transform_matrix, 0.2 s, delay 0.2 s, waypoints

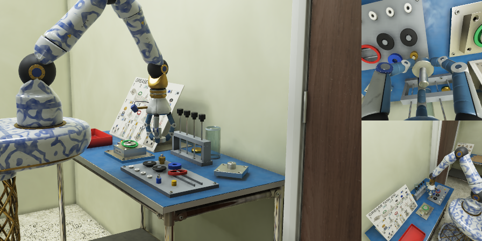R 475 -23 92, 1 1 -100, 63 78 1, 40, tips 0 -24 145, 25 14 145, -27 15 145. Base. Camera -327 -1491 472, 51 84 -19, 85 -52 0
matrix: -0.779 0.627 0.010 0.475 0.628 0.779 0.008 -0.023 -0.003 0.012 -1.000 0.092; gripper: 0.040; thumb: 0.000 -0.024 0.145; index: 0.025 0.014 0.145; middle: -0.027 0.015 0.145
base: 0.000 0.000 0.000

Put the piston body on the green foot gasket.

matrix: -0.767 0.641 0.009 0.453 0.641 0.767 0.018 0.074 0.005 0.019 -1.000 0.094; gripper: 0.025; thumb: 0.000 -0.006 0.136; index: 0.000 0.002 0.133; middle: -0.001 0.001 0.133
